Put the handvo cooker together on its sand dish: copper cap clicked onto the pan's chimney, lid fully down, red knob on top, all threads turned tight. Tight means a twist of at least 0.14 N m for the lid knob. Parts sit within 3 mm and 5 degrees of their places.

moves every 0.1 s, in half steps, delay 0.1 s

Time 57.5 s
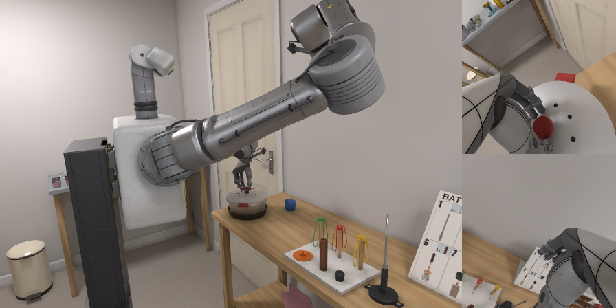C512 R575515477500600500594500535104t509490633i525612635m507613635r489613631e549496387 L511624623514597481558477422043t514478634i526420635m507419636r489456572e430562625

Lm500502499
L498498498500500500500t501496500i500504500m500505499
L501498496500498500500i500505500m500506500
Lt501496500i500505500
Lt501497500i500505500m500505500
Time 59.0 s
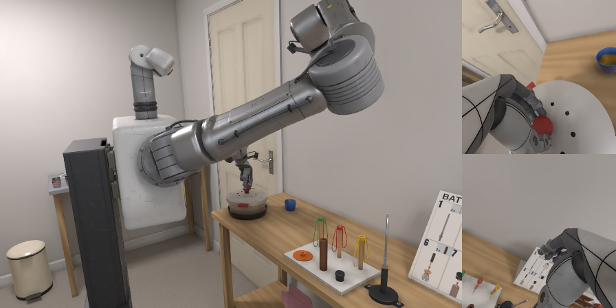C512 R575515477500600500594500535104t509490633i525612635m507613635r489613631e549496387 L512624624490597479463477410028t515472634i525428635m506428635r489456566e419551627

L501500494498602498500t501480495i499510498m500510497r500499497
L499500494498602500500t501482495i499509498r500499497
L499502492498602500500t500483496i499508498m501509497
L499502492498604500500t500485496i499507498m501507497r500499498
L497500493498604500500t500486497i499506499m500507498r500499499
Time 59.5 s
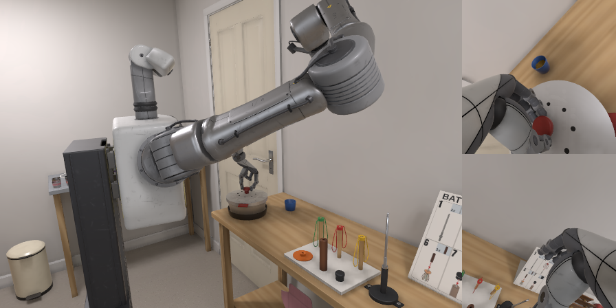C512 R575515477500600500594500535104t509490633i525612635m507613635r489613631e549496387 L512624623476597496405476480028t515473634i525429635m506428635r489454561e414542627

L495500493498602500500t500487497i499505499m500506498
L495500493500602500500t500487497
L495500495500602500500t500487497
L495500495498602502500t499487497
L495500495498602502500t499488497e557526499
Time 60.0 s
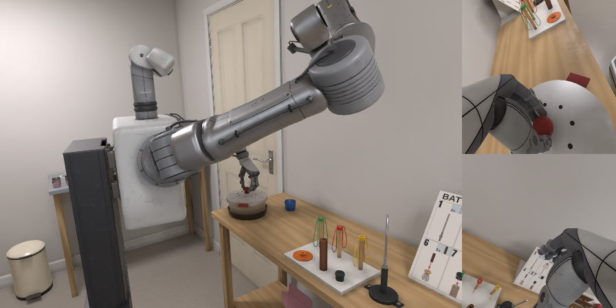C512 R575515477500600500594500535104t509490633i525612635m507613635r489613631e549496387 L512624623484597518430476568029t515473634i525428635m507428635r489454560e421542628

L495500495500604502500t499488497
L492500497500604502500t499487497
L492500497500602502500t499486497
L494500499502602502500t500485496
L494500499502604502500t499486496e545512495
